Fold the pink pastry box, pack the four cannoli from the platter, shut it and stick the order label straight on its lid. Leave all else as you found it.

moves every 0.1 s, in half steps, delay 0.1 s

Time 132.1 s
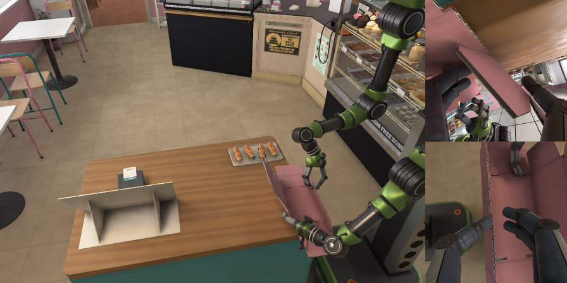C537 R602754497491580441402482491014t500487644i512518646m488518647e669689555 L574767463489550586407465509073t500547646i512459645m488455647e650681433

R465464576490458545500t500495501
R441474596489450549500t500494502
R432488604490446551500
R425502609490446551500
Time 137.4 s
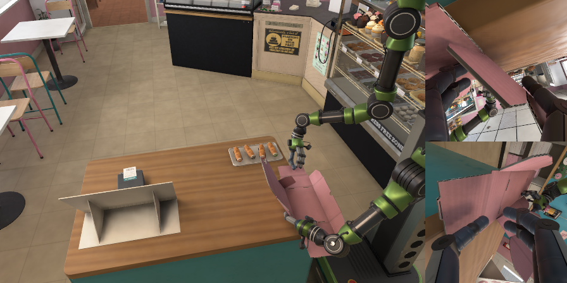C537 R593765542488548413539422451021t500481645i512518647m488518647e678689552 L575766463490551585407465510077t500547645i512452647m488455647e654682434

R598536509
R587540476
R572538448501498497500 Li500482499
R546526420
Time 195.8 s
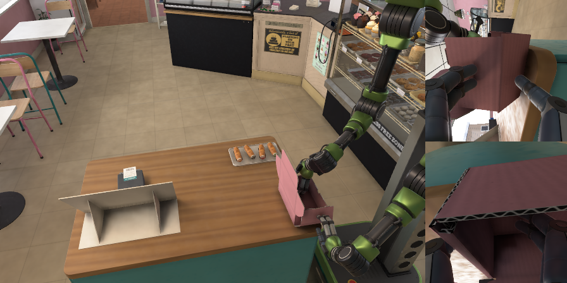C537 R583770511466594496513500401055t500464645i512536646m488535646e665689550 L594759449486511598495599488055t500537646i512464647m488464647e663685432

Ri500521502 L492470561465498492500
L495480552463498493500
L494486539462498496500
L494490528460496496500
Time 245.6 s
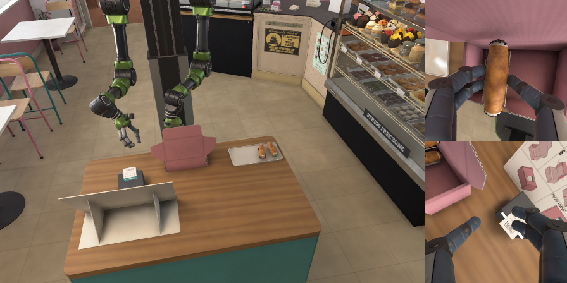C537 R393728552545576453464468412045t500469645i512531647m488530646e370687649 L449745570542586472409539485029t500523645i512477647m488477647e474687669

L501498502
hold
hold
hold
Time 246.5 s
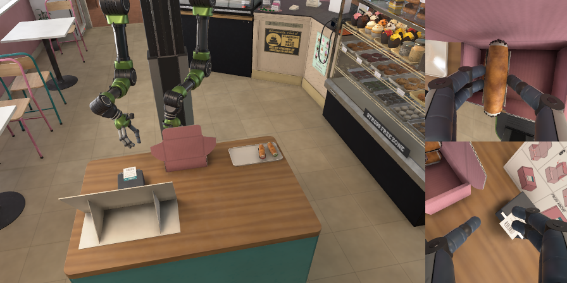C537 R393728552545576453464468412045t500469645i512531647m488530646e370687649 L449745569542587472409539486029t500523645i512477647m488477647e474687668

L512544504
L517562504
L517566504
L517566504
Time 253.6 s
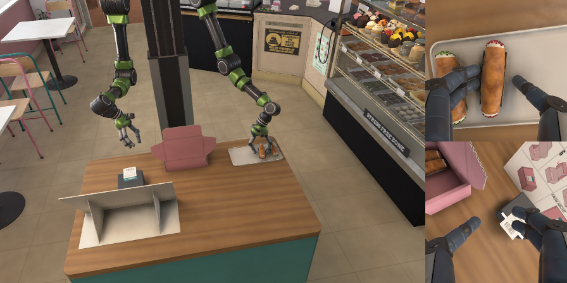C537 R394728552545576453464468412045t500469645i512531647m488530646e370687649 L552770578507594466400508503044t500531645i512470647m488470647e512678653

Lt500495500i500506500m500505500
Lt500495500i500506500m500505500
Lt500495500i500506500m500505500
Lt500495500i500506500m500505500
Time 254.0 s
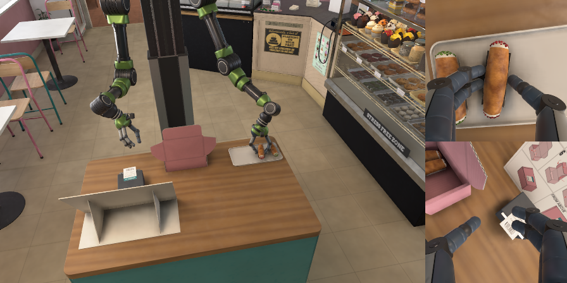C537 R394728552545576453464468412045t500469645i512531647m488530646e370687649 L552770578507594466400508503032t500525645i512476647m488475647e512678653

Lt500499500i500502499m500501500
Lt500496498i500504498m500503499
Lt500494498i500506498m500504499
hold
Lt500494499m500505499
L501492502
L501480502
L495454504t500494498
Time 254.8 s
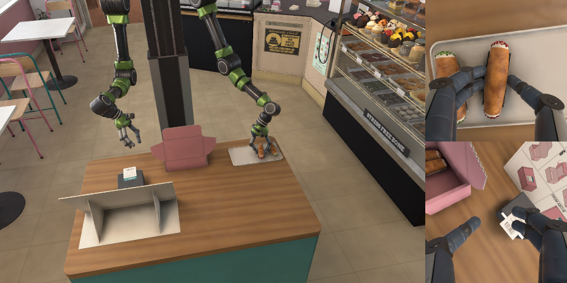C537 R394728552545576453464468412045t500469645i512531647m488530646e370687649 L552770578507594466400508503028t500523645i512478647m488477647e512678654

L484416508
L465392514499500503500
L440388517500498506500
L417402518499496513500
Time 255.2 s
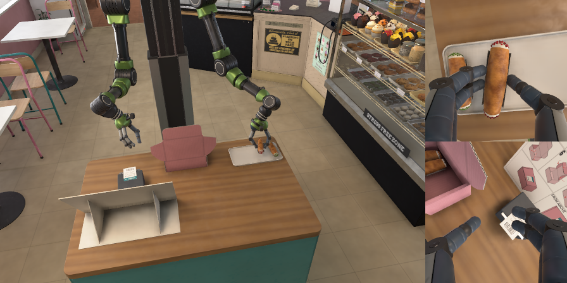C537 R394728552545576453464468412045t500469645i512531647m488530646e370687649 L550758579507594466400508503028t500523645i512478647m488477647e507682659

L396420515498496518500
L383440509498494522500
L374456507498494522500
L370468502498494522500
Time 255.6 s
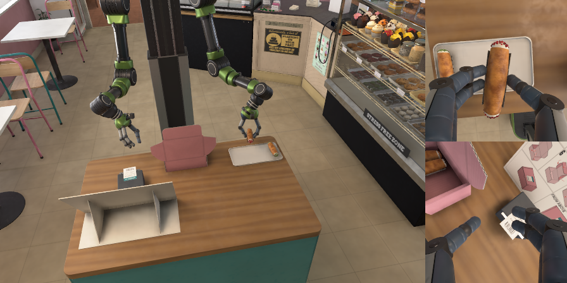C537 R394728552545576453464468412045t500469645i512531647m488530646e370687649 L534743581500594465400500500028t500523645i512478647m488477647e497686668

L368474498498494522500
L367480494498494522500
L368486492499494520500
L367492490499496520500
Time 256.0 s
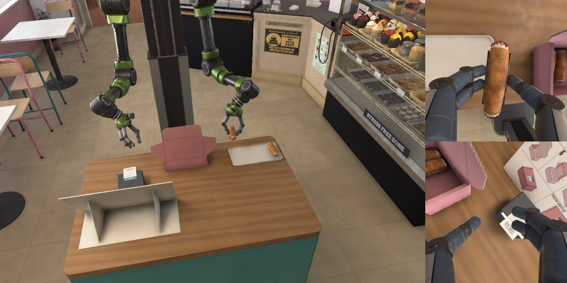C537 R394728552545576453464468412045t500469645i512531647m488530646e370687649 L511738581489593464401487496028t500523645i512478647m488477647e489688675

L368494487498496518500
L367496486497496519500
L369498483497494519500
L370502480497494520500
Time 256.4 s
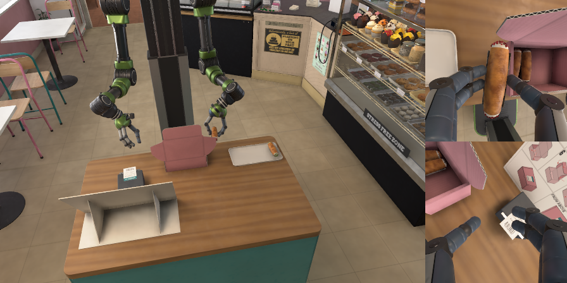C537 R394728552545576453464468412045t500469645i512531647m488530646e370687649 L488737578481591464403477493028t500523645i512478647m488477647e484689680

L370504476497494520500
L371508473497494520500
L371512473496494523500
L377522471497494525500
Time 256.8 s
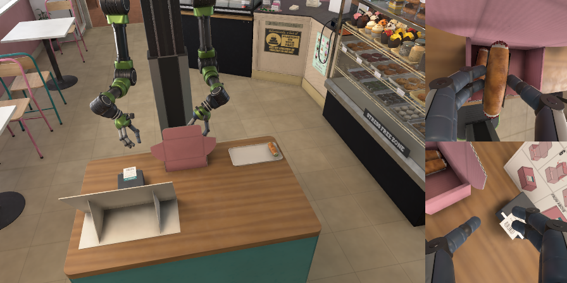C537 R394728552545576453464468412045t500469645i512531647m488530646e370687649 L465738574472588462407466490028t500523645i512478647m488477647e482689682

L384538473496492527500
L411540477496492523500
L450530487
L481512495498498507500
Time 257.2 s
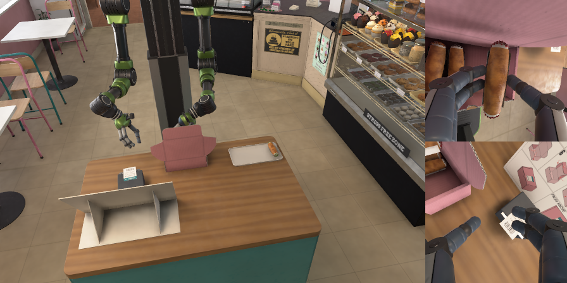C537 R394728552545576453464468412045t500469645i512531647m488530646e370687649 L444743569461583460413453487028t500523645i512478647m488477647e481689679

hold
hold
hold
L494522500
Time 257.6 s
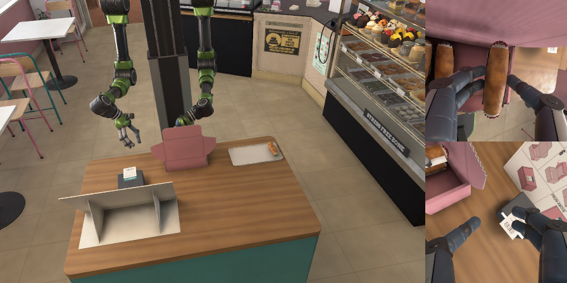C537 R394728552545576453464468412045t500469645i512531647m488530646e370687649 L442745568459581459415450486028t500523645i512478647m488477647e481689678

L487544501
L482562498
L480566499
L482566498
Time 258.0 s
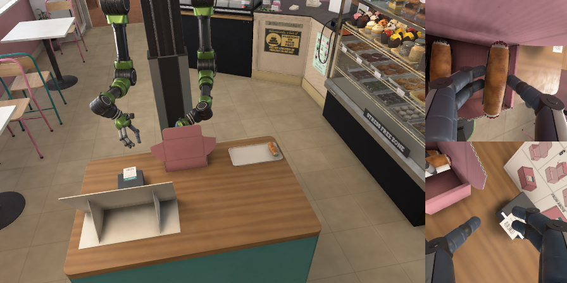C537 R394728552545576453464468412045t500469645i512531647m488530646e370687649 L440751568459581459415450486028t500523645i512478647m488477647e481689676

L480566499
L481566501
L482562498
L487544501
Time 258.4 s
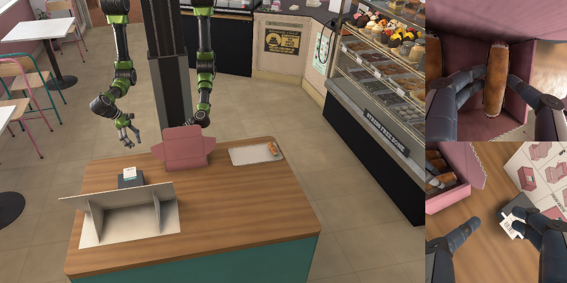C537 R394728552545576453464468412045t500469645i512531647m488530646e370687649 L436763567459581459415450486028t500523645i512478647m488477647e480688670

hold
L499504503
hold
hold
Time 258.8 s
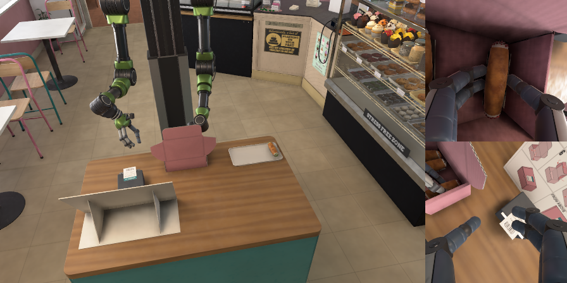C537 R394728552545576453464468412045t500469645i512531647m488530646e370687649 L435768567459581459415450486028t500523645i512478647m488478646e479687666

Lt500496499i500504499m500503499
Lt500499500i500501500m500501500
Lt500501500i500499500m500499500
Lt500502500i500497500m500497500
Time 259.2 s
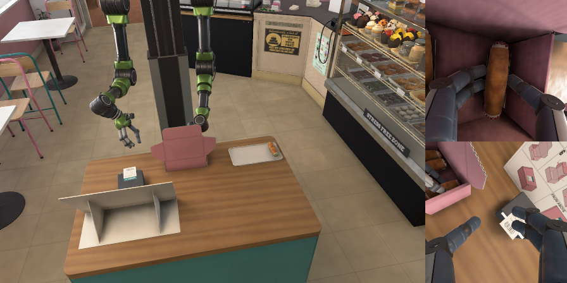C537 R394728552545576453464468412045t500469645i512531647m488530646e370687649 L435768567459581459414450486028t500524645i512478647m488478646e479687666

Lt500502500i500496500m500496500
Li500497500
Lm500496501
Lm500495501
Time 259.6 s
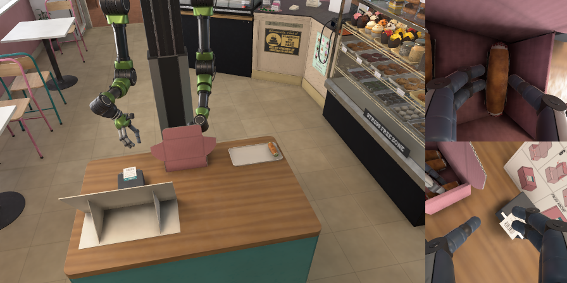C537 R393728552545576453464468412045t500469645i512531647m488530646e370687649 L435769567459581459414450486033t500527645i512475647m488478645e479687666

L501496504
L508474503m500494502
L517446504m500494502
L523424504i500499500m500497501
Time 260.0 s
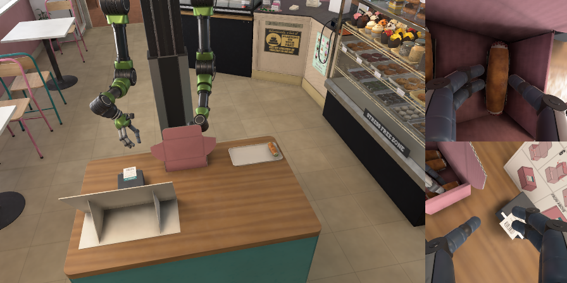C537 R393728552545576453464468412045t500469645i512531647m488530646e370687649 L435768567459582459415450486035t500527645i512475647m488475646e480687667

L524418506m500501500
L526416505
L529418508499500498500t500501500
L555424519501500487500
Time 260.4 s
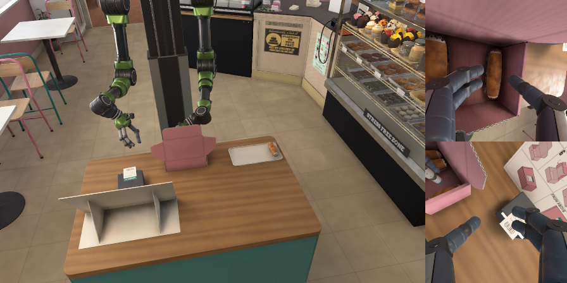C537 R394728552545576453464468412045t500469645i512531647m488530646e370687649 L439754568459581459414450486036t500527645i512474647m488473647e481689675

L585430531505498474500
L617446540506498472500
L636460539507498474500
L648472536504498477500
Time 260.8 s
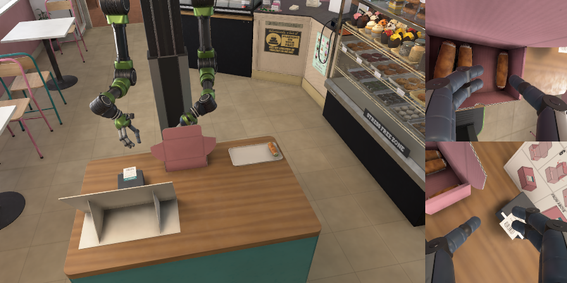C537 R394728552545576453464468412045t500469645i512531647m488530646e370687649 L452742572469586460410460485037t500528645i512474647m488474647e481689683

L652480532505500479500
L654486530505500479500
L652488526505500481500
L653492523503498481500
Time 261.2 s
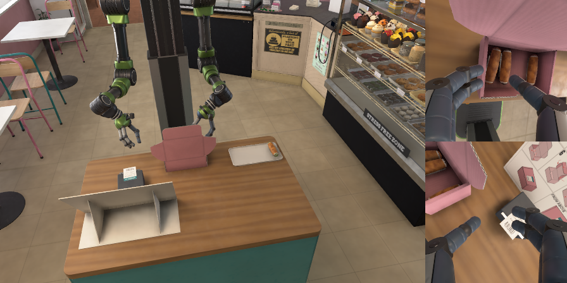C537 R394728552545576453464468412045t500469645i512531647m488530646e370687649 L478738578480590462405472484037t500528645i512474647m488474647e482689685

L654494521503498481500
L656500520503500481500
L655502516505500481500
L656506514505500481500
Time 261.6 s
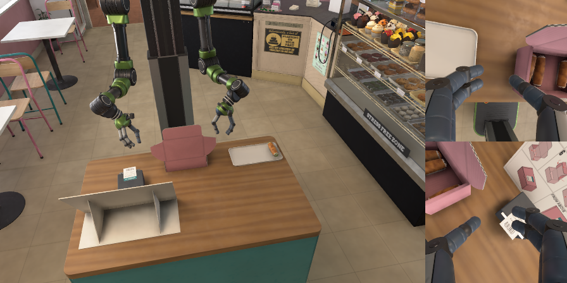C537 R394728552545576453464468412045t500469645i512531647m488530646e370687649 L504737581490593463403482482037t500528645i512474647m488474647e485689680

L654510510505498479500
L656516507505498479500
L652524504504498477500
L651534501503500475500
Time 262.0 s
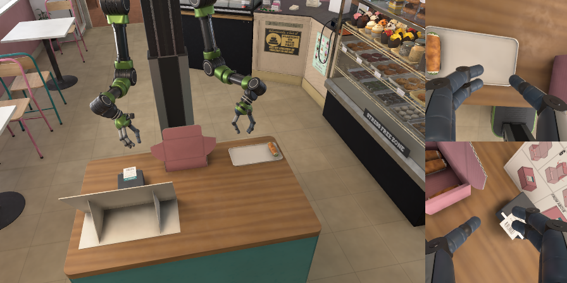C537 R394728552545576453464468412045t500469645i512531647m488530646e370687649 L531739583500594466402494481037t500528645i512474647m488474647e493688672

L643546497503500475500
L631570494503500481500
L608584492
L571568494
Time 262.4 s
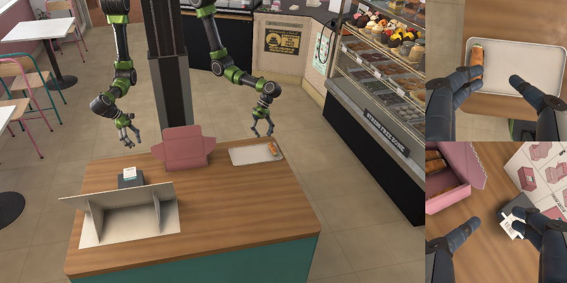C537 R394728552545576453464468412045t500469645i512531647m488530646e370687649 L557747583512594468402506481037t500528645i512474647m488474647e505683664

hold
hold
hold
hold
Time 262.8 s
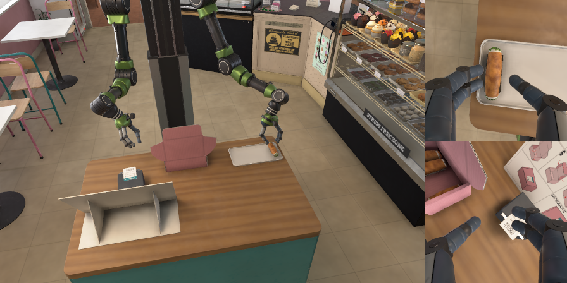C537 R394728552545576453464468412045t500469645i512531647m488530646e370687649 L566756582514594468402508481037t500528645i512474647m488474647e513679659

hold
hold
L503518501t500505500i500494500m500494500
L505534502
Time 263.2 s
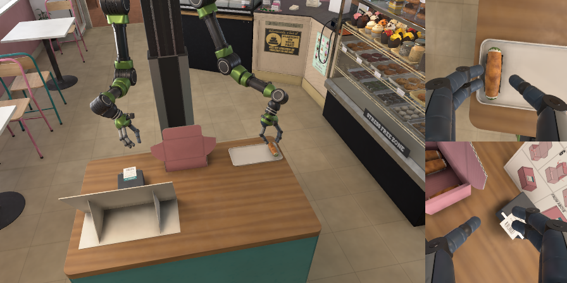C537 R394728552545576453464468412045t500469645i512531647m488530646e370687649 L566756582514594468402508481037t500528645i512474647m488474647e513679659

L503546503
L501550504500502500500t500502500
L501550502
L501548502
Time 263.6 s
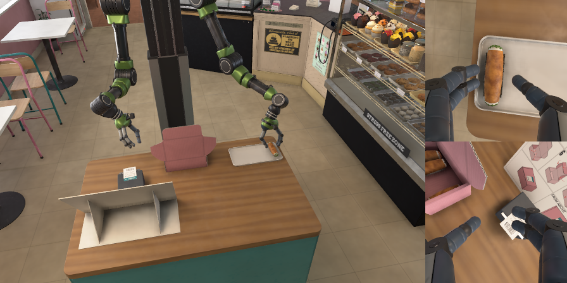C537 R394728552545576453464468412045t500469645i512531647m488530646e370687649 L567762582514594468402508481047t500532645i512468647m488468647e516678656

L499532503
hold
hold
hold
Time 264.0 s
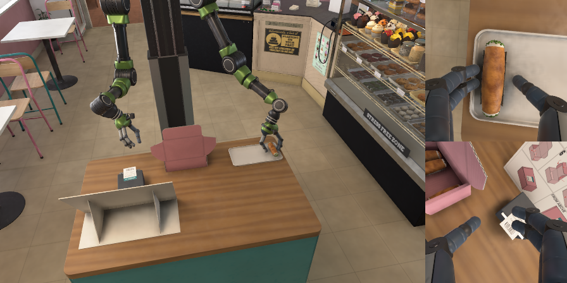C537 R394728552545576453464468412045t500469645i512531647m488530646e370687649 L567770582514594468402508482048t500533645i512468647m488468647e519675653

hold
hold
Lt500495500i500506500m500506500
hold
Lt500495500i500506500m500506500
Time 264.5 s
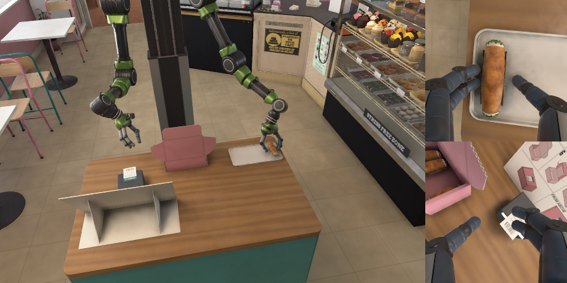C537 R394728552545576453464468412045t500469645i512531647m488530646e370687649 L567770582514594468402508482043t500531645i512470647m488470647e519675653

Lt500495500i500506500m500506500
Lt500495500i500506500m500506500
Lt500495500i500506500m500506500
Lt500498500i500503500m500503500
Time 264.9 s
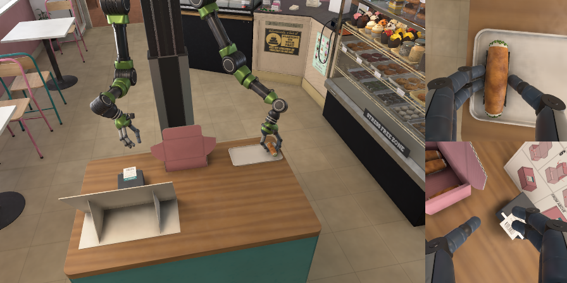C537 R394728552545576453464468412045t500469645i512531647m488530646e370687649 L567770582514594468402508482031t500525646i512477647m488477647e519675653

Lt500497499i500503499m500503499
Lt500494498i500505498m500505498
Lt500493498
Lt500493498i500506498m500506498
Lt500493498
L498492501
L498480501
L493454503
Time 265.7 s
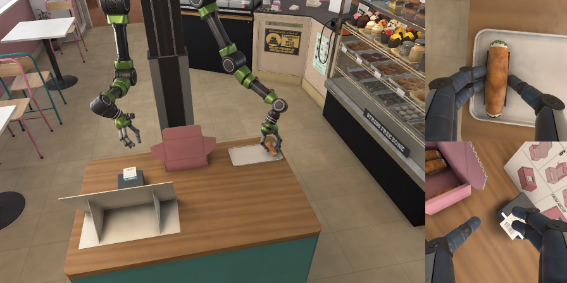C537 R394728552545576453464468412045t500469645i512531647m488530646e370687649 L567769582514594468402508482028t500524645i512478647m488478647e519675654

L483418507
L459396512
L434392513
L408408513
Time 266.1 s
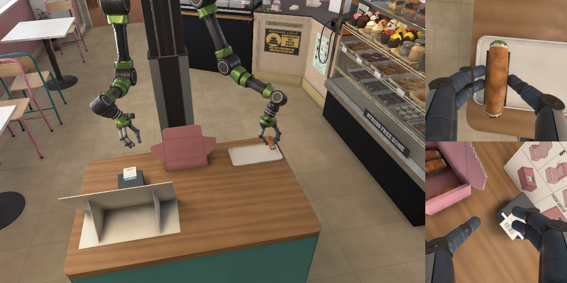C537 R394728552545576453464468412045t500469645i512531647m488530646e370687649 L563756583514594468402508482028t500524645i512478647m488478647e512680659

L390426509499502503500
L379444505
L373456500
L370466497500500504500
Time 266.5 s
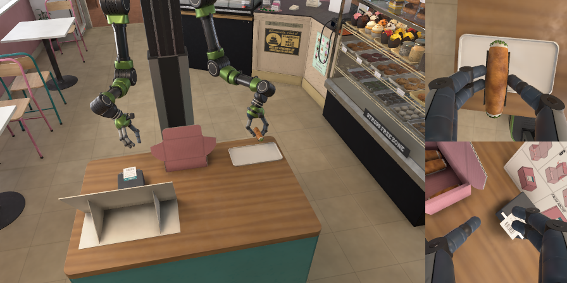C537 R394728552545576453464468412045t500469645i512531647m488530646e370687649 L545744584513594468402508483028t500524645i512478647m488478647e499686668

L369474496
L369480494
L368484492499502503500
L367488490497502503500
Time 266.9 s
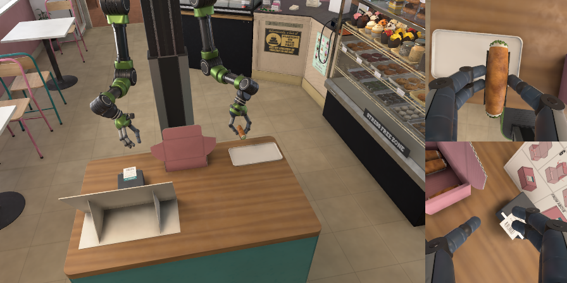C537 R394728552545576453464468412045t500469645i512531647m488530646e370687649 L525740583512594468402507482028t500524645i512478647m488478647e488689676

L368492487
L367494486498500505500
L369496483
L369498483
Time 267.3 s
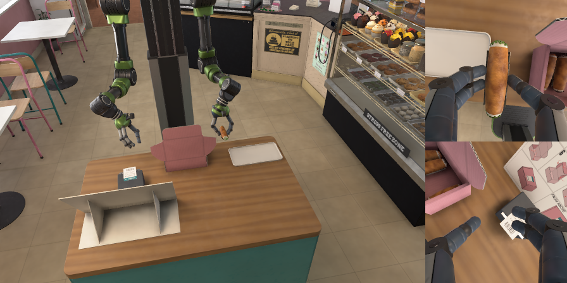C537 R394728552545576453464468412045t500469645i512531647m488530646e370687649 L499738580511594467402505483028t500524645i512478647m488478647e483689683

L370500480499502503500
L369504479500502504500
L370506476
L371510473498502505500
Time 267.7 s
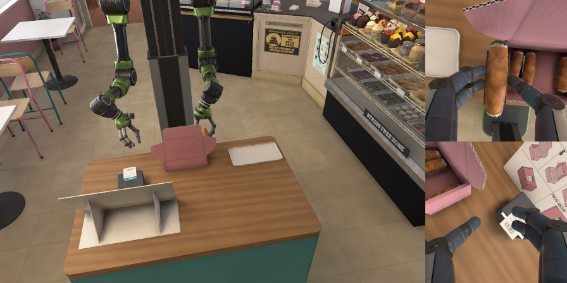C537 R394728552545576453464468412045t500469645i512531647m488530646e370687649 L476739577509594468402504483028t500524645i512478647m488478647e482689684

L371512471
L375524472498502505500
L383538471
L411542477
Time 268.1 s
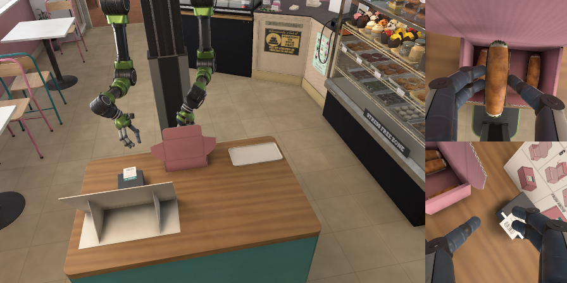C537 R394728552545576453464468412045t500469645i512531647m488530646e370687649 L457741572508594467401502484028t500524645i512478647m488478647e480689679

L449528486499500503500
hold
L496500501499500503500
hold
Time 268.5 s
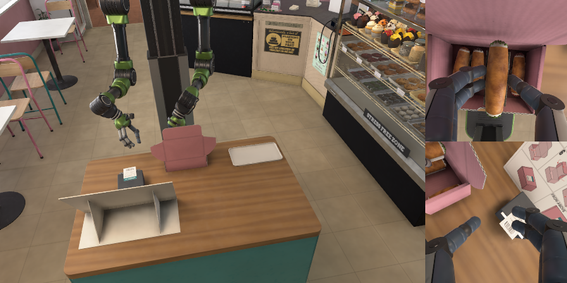C537 R393728552545576453464468412045t500469645i512531647m488530646e370687649 L445746569506594467401501484028t500524645i512478647m488478647e478689675

hold
hold
L502500499
hold
hold
